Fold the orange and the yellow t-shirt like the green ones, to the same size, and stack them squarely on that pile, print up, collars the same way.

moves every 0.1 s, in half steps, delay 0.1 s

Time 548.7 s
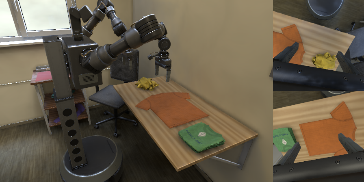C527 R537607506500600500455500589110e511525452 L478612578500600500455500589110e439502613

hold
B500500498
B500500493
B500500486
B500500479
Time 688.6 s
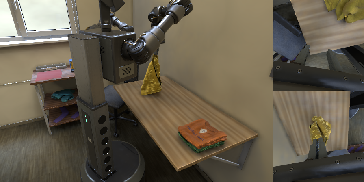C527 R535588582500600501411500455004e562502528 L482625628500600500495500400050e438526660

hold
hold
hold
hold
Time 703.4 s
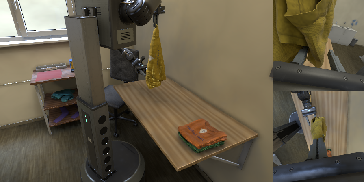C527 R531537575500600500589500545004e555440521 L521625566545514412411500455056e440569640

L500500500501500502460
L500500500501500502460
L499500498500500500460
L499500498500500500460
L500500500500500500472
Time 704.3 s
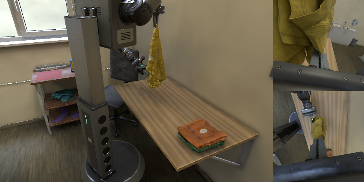C527 R531537575500600500589500545004e555440521 L521625566545514412411500455003e440569641

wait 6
R501500497500498500500 L497498503502500499500
R505500496 L492498509
R509498495503498501500 L489496512504498501500
R510498493 L488494514505498503500
R511498490503498503500 L485492519508498504500
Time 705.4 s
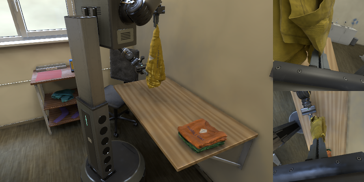C527 R532537574500600501589500546004e556441520 L520624568545516412411500455003e439568642

R515498489505496503500 L484490522508498506500
R517500488505496503500 L481488527510496505500
R519500488505496503500 L480484530512496505500
R520500485505496503500 L478480535513496506500
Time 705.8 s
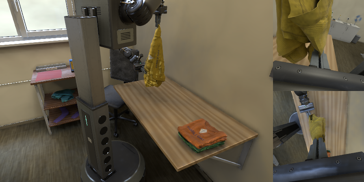C527 R535536572498600504588500548004e561442514 L516622573546524415412500452003e434562649

R522498484508496504500 L474476538513496508500
R522500484508496504500 L474474538513496508500
R522502484506494504500e520506464 L474472538515496508500
R522502484506494504500 L476470537515496508500
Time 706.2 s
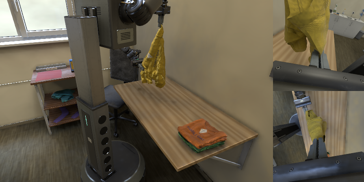C527 R539536569495600508587500550004e565443508 L511618580547533418413500450003e429556655

R522502484508496504500 L474468538513496508500
R520504485508496504500 L476466537514496510500e478442530
R518506486508494504500 L478462536514494510500
R519506488508494504500 L480460536516494510500
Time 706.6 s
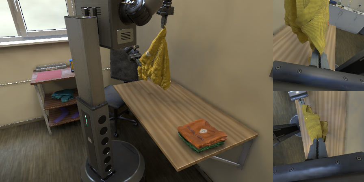C527 R543537566492599513585500553004e569445501 L506611587547544424415500447003e423546661

R519506488506496504500 L479462534513496508500
R517506488506496504500 L480458536513496508500
R515508489506494504500 L482458535514496510500
R515510489508494504500 L481456533514496510500
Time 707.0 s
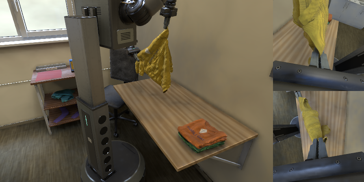C527 R547539564488598517583500556004e574448495 L502603595547554430417500444003e418535665

R515510489508496504500 L483454531514496510500
R513510489506496504500 L485452530514494510500
R512510492506494504500 L486452530514494510500
R512512492508494504500 L487452531514496510500
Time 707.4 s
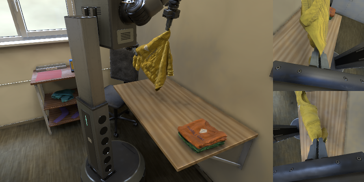C527 R550541562484597521581500559004e578452489 L499594601545564438419500441003e414524668

R511512494508496504500 L487450531514496510500
R511512494506496504500 L488448529514496510500
R509512495506496504500 L490448526514494510500e497438503
R507514496506494506500 L490446526514496510500e500436500
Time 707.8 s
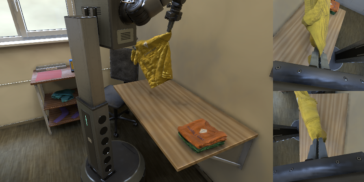C527 R553543561481595525579500562004e581457485 L496584607542573446421500439003e412512669

R505514496506494506500 L492446526512496511500e503438497
R505514496506496504500e520532483 L493444525512496511500
R504516499508496504500e520538483 L493444523513494513500
R504514499508496504500 L494444521514494512500
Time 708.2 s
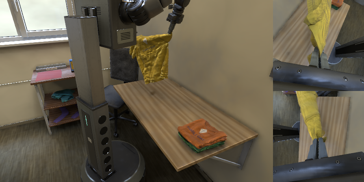C527 R554546560476593528576500565004e584462481 L494573613538580454423500436003e412500669

R502514499506494506500 L497442522514494510500
R500516500506494506500 L498442520512496511500
R499516503506496504500 L498444520512496511500
R497514505506496504500 L499448517512496511500
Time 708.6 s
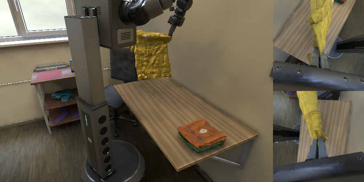C527 R554549560471590532574500567004e587468478 L493561617533587463425500433003e414488667

R497512505504496505500 L500450515511496509500
R499512503503496503500 L502456512509496508500
R497510503503496503500 L501462510507496508500
R497508503 L501468508506496506500
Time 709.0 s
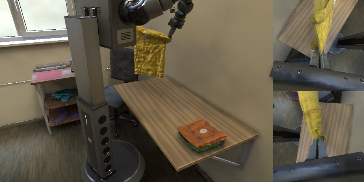C527 R554552561467588534572500569004e589472478 L493550621528592471428500431003e417476664

R497506503503498503500 L500472506506498504500
R499506503 L502478506506498504500
R499504503503498501500 L501482504
hold
